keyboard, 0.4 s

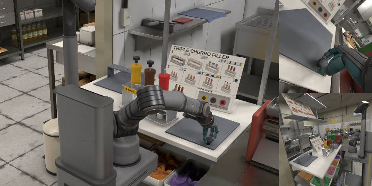R 335 856 1431, 0 100 0, 74 0 67, 29, tips 13 18 105, 20 60 105, 5 60 105. Base. Camera 890, 1 41 91, 100 -3 0

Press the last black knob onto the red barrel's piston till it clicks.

> d1 x17 thumb -1 6 -1 index -1 -5 -1 middle 0 -5 -1
